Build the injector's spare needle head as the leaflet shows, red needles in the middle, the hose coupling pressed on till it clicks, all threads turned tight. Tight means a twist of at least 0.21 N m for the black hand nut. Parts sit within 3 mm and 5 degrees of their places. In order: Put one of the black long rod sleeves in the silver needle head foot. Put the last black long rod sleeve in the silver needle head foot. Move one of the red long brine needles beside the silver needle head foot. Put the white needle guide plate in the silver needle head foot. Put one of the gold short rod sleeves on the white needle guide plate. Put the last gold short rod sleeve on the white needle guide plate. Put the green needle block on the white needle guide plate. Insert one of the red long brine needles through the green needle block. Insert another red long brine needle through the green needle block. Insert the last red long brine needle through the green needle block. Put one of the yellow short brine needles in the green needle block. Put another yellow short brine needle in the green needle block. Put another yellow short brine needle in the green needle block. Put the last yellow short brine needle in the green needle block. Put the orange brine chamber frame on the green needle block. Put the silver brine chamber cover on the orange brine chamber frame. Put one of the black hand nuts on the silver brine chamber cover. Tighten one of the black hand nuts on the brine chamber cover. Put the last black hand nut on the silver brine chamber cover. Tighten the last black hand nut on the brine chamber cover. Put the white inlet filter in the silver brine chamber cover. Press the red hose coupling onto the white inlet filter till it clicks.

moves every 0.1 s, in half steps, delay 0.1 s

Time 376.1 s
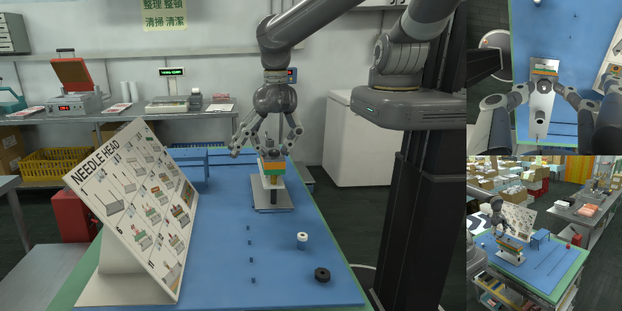C520 R526566440500600500401500490035t500469676i530613666m500528678r470614665e604454399

R499498498500438500500i500508493r500508494
R499500498500420500500i500505496e498498504
R500500500500410500500
R500500500500406500500i500502499r500501499
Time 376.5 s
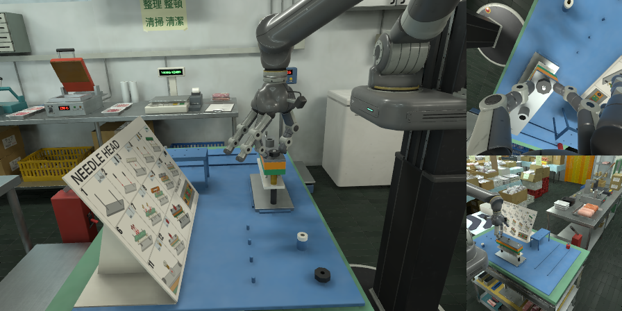C520 R525566440500600500419500442035t500469676i530624657m500528678r470624657e604452400

R500500500500406500500e498494504
R500500500500406500500
R502500499500404500500
R503500501500404500500
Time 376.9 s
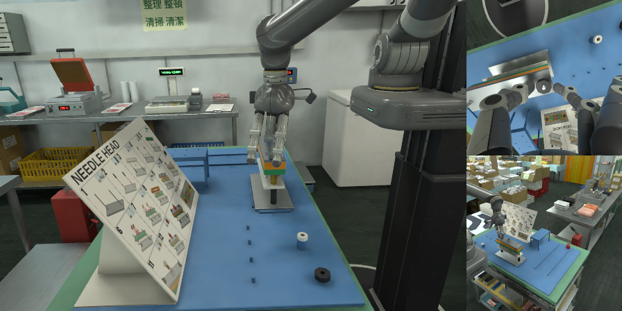C520 R525566440500600500478500402035t500469676i530624658m500528678r470625657e604451401

R501500502500406500500e501494504
R500500500500406500500
R500500500500406500500
R500500500500406500500
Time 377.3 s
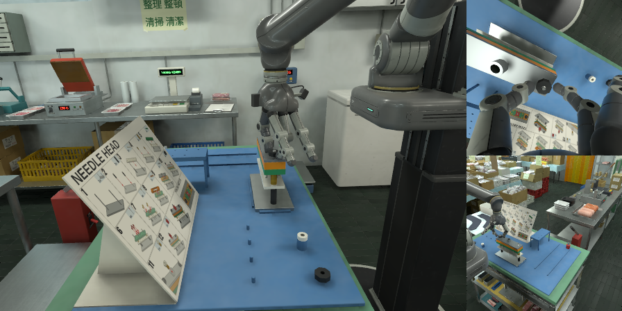C520 R526566440500600500549500413035t500469676i530624658m500528678r470625657e603449403

R503500501501406502500
R503500501501404502500
R501498502500404500500e499488510
R498498501500406500500
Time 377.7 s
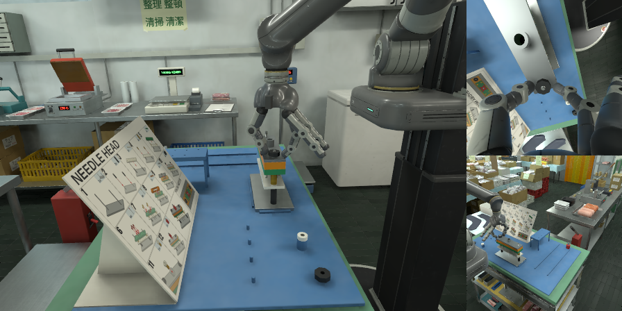C520 R526566440500600500595500468035t500469676i530624658m500528678r470625657e603445406

R500500500500406500500
R501500502500424500500
R501500502500462500500
hold
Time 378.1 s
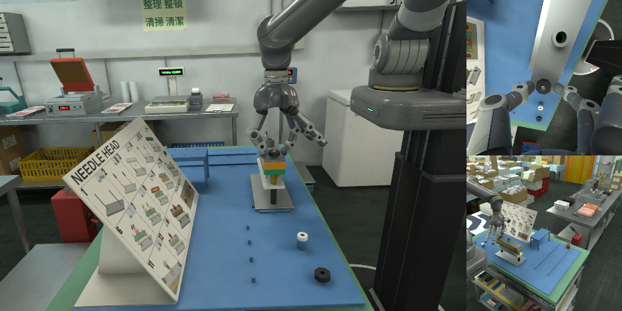C520 R526566440500600500596500528035t500469676i530624658m500528678r470625657e602442409

hold
hold
Rt500505500m500494500
R500500500498502501500
R500500500498510501500t500505500m500494500
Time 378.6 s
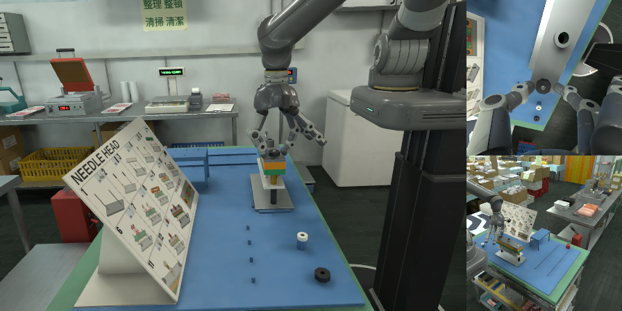C520 R526566440500600500596500529034t500470676i530624658m500527678r470625657e602442409

R500500500500522500500t500499500m500494500
R500500500502540499500t500503499m500495498r500499501
R500500500500558500500t500506498i500498502m500491496r500495505e504516485
R499500498500576500500t500510497i500493506m500487495r500493506
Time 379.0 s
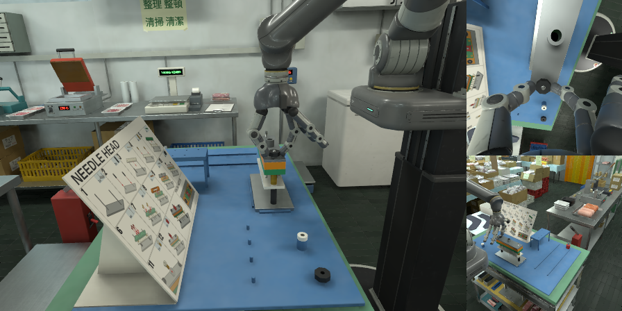C520 R526566440500600500599500512027t500472676i530624658m500522679r470625657e602443409

R499498498500590500500i500490508r500493506
R499498498500594500500t500509497i500490507r500492506
R498498501500594500500i500492506r500492506
R498498501500594500500i500492505r500492506
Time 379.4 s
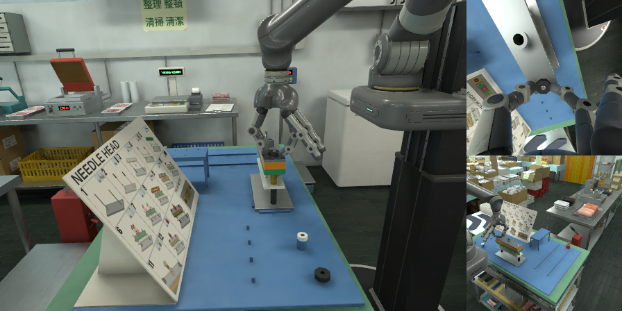C520 R526566440500600500586500450025t500473676i530614666m500521678r470617664e603446405

R498498501500596500500i500492505m500487495r500492505e503516486
R498498501500596500500r500493505
R500498500500594500500i500494504r500495503
R498498501500594500500i500494503r500496502
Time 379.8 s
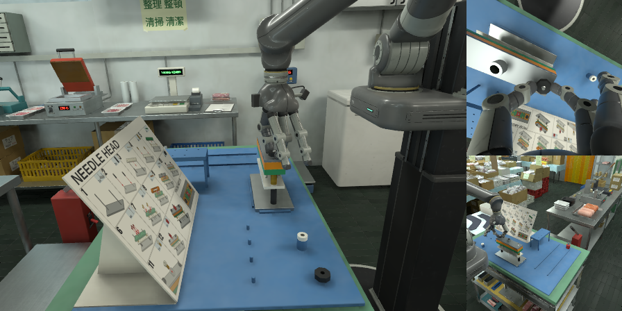C520 R526566440500600500531501405025t500473675i530605671m500521678r470607671e604449403

R498498501500596500500i500496502r500499500
R498498501500596500500r500498501e501512490
R499498503500596500500i500498501r500496502
R501498502500594500500
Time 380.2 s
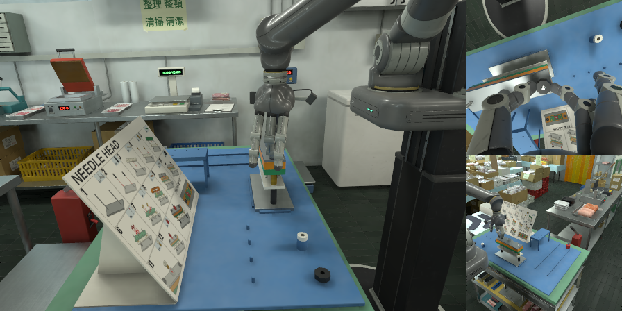C520 R525566440500600501459500409025t500473675i530600674m500521678r470604672e604451401

R501498502500594500500
R501498502500596500500i500498501r500497501e498508494
R501498502500596500500
R501498502500582500500r500497501
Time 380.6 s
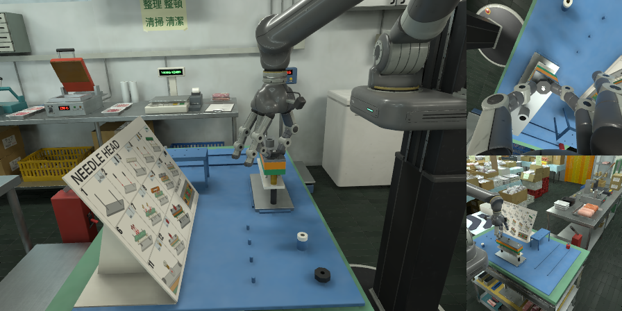C520 R525566440500600501409500459025t500473675i530598675m500521678r470599675e604453399

R501498502500546500500r500497501
hold
hold
Rt500508498i500499500m500488496
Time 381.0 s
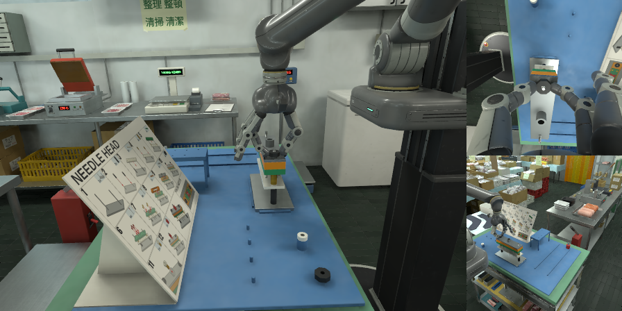C520 R525566440500600501400500497025t500473675i530597676m500521678r470595676e604454399

Rt500504499m500495498
Rt500499500i500501500m500501500
Rt500498500i500501500m500502500
Rt500497500m500502500
Rt500496500m500503500
Rt500498500
